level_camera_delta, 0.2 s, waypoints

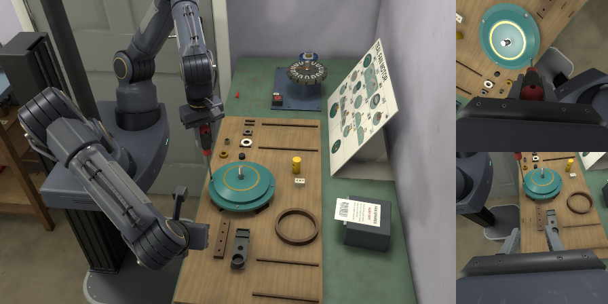R -129 746 594, 12 71 70, 99 0 -16, 50. L -112 751 909, 0 100 0, -91 0 -41, 31. Base. Camera 958, -4 66 75, 100 6 0

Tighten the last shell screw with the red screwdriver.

R500500500500500500500 L499500499500444500469 B500500500
